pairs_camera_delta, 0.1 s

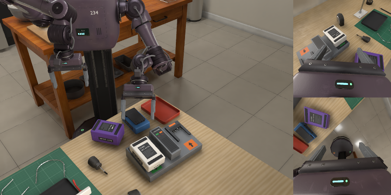R -294 -54 1075, 1 79 61, -100 7 -6, 110. L -34 71 1036, -3 98 -22, -99 0 14, 100. Camera 1679, -1 -79 -61

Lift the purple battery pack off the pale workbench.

R: position x=+0 y=+0 z=+0 rotation rx=-0.1 ry=+0.0 rz=+0.0 | L: position x=-11 y=-1 z=+0 rotation rx=+1.3 ry=+7.0 rz=+5.3
